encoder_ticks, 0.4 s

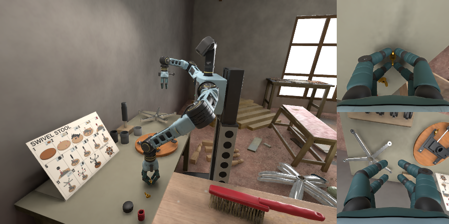R joints 147 70 -124 119 -64 99 136, 375 -288 390, 0 0 -100, 0 100 0, 20, tips 19 -18 131, 19 18 131, -19 18 131, -19 -18 131. L joints 85 79 -125 99 -98 51 -138, 369 433 21, -1 0 -100, -95 -32 1, 5, tips 18 11 131, 19 -10 131, -19 -10 131, -19 9 131. Torso joints 651. Base. Camera 227 1143 670, 7 -94 -34, -100 -8 2
3721,2840,638,3402,1315,3179,3593,20,19,-18,131,19,18,131,-19,18,131,-19,-18,131,3014,2948,629,3176,928,2631,478,5,18,11,131,19,-10,131,-19,-10,131,-19,9,131,651,0,0,2048

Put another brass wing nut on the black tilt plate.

3721,2840,638,3402,1315,3179,3593,20,19,-18,131,19,18,131,-19,18,131,-19,-18,131,3021,2957,632,3184,926,2640,477,0,18,6,129,19,-1,128,-19,-1,128,-19,-1,128,651,0,0,2048
